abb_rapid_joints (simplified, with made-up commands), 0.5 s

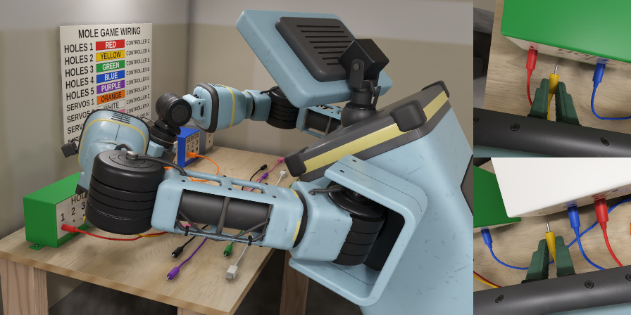R joints 133 6 -96 67 97 -69 54, 637 50 59, 24 28 -93, 14 -96 -25, 11. L joints 137 44 -99 97 -95 80 -119, 606 244 56, 30 3 -95, 13 -99 1, 11. Torso joints 317. Base. Camera -98 960 506, 44 -85 -30, -88 -48 6
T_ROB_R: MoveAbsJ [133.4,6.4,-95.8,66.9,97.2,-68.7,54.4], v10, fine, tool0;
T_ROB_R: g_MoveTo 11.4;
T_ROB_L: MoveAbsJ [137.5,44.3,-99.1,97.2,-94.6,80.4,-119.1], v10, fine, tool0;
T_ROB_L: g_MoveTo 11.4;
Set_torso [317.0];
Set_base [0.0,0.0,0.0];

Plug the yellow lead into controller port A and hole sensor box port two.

T_ROB_R: MoveAbsJ [132.6,5.6,-95.9,64.9,97.1,-68.8,52.6], v20, fine, tool0;
T_ROB_R: g_MoveTo 0.0;
T_ROB_L: MoveAbsJ [137.0,43.6,-99.4,95.9,-94.9,80.4,-119.7], v20, fine, tool0;
T_ROB_L: g_MoveTo 0.0;
Set_base [-0.1,0.0,0.0];
